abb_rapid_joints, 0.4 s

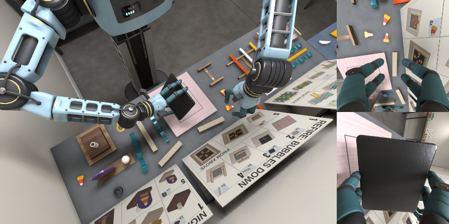R joints 78 58 -107 111 -33 30 85, 408 -43 116, 0 88 -47, -12 46 88, 112, tips 19 -70 128, 19 73 127, -19 69 129, -19 -74 126. L joints 111 15 -125 67 -59 73 32, 570 109 170, 0 0 -100, 99 -16 0, 35, tips 19 26 131, 19 -26 131, -19 -25 131, -19 26 131. Torso joints 782. Base. Camera 616 -210 739, -27 16 -95, 55 84 -1
T_ROB_R: MoveAbsJ [78.1,58.2,-107.5,110.8,-32.9,30.2,84.6], vmax, fine, tool0;
T_ROB_R: g_MoveTo 111.7;
T_ROB_R: Set_thumb [18.7,-69.7,128.4];
T_ROB_R: Set_index [18.6,72.9,127.1];
T_ROB_R: Set_middle [-18.6,69.2,129.2];
T_ROB_R: Set_ring [-18.6,-73.9,126.3];
T_ROB_L: MoveAbsJ [110.5,15.0,-125.2,67.4,-59.1,72.6,32.1], vmax, fine, tool0;
T_ROB_L: g_MoveTo 35.1;
T_ROB_L: Set_thumb [18.6,25.8,131.0];
T_ROB_L: Set_index [18.6,-25.5,131.2];
T_ROB_L: Set_middle [-18.6,-25.4,131.2];
T_ROB_L: Set_ring [-18.6,25.7,131.3];
Set_torso [781.8];
Set_base [0.0,0.0,0.0];

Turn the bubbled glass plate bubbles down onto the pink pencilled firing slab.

T_ROB_R: MoveAbsJ [81.9,56.5,-110.9,111.5,-36.5,28.4,89.7], vmax, fine, tool0;
T_ROB_R: Set_thumb [18.7,-51.7,134.5];
T_ROB_R: Set_index [18.6,49.9,134.1];
T_ROB_R: Set_middle [-18.6,48.3,135.2];
T_ROB_R: Set_ring [-18.6,-50.9,133.6];
T_ROB_L: MoveAbsJ [110.5,15.2,-125.3,67.5,-59.1,72.5,32.1], vmax, fine, tool0;
T_ROB_L: g_MoveTo 34.9;
T_ROB_L: Set_thumb [18.6,25.4,131.1];
T_ROB_L: Set_index [18.6,-25.3,131.3];
T_ROB_L: Set_middle [-18.6,-25.8,131.2];
T_ROB_L: Set_ring [-18.6,25.6,131.3];
Set_base [0.0,0.1,0.0];
